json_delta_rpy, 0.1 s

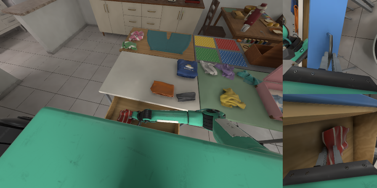R 349 151 704, 1 64 -76, 0 77 64, 20. L 199 64 719, 87 -15 -46, -46 5 -89, 12. Base. Head 12 58. Camera 121 15 1502, 52 11 -85, 21 -98 0

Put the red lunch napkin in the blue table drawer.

{"right": {"position": {"x": 0.1, "y": -0.8, "z": 1.1}}, "left": {"grip": 0.00}}
